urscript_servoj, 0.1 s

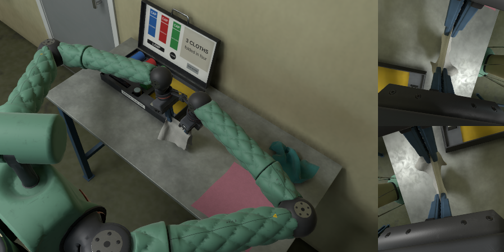R joints 85 40 -85 118 90 -80 -12, 658 -37 158, 0 23 -97, 100 -1 0, 3. L joints 81 42 -80 119 89 -83 -14, 658 58 158, 0 -23 -97, -100 0 0, 3. Torso joints 666. Base. Camera -34 -569 1317, 49 37 -79, 64 -77 3
servoj([1.4865, 0.7053, -1.4907, 2.0675, 1.5653, -1.3938, -0.2079]) # right
rq_move(248) # right
servoj([1.4099, 0.7361, -1.4003, 2.0768, 1.5453, -1.4557, -0.2463]) # left
rq_move(249) # left
set_torso([0.666])
set_base([0.000, 0.000, 0.0000])

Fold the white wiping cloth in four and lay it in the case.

servoj([1.5032, 0.6949, -1.4773, 2.0490, 1.5868, -1.4143, -0.2145]) # right
rq_move(245) # right
servoj([1.4272, 0.7358, -1.3864, 2.0611, 1.5683, -1.4757, -0.2591]) # left
rq_move(246) # left
set_base([0.000, 0.000, -0.0002])
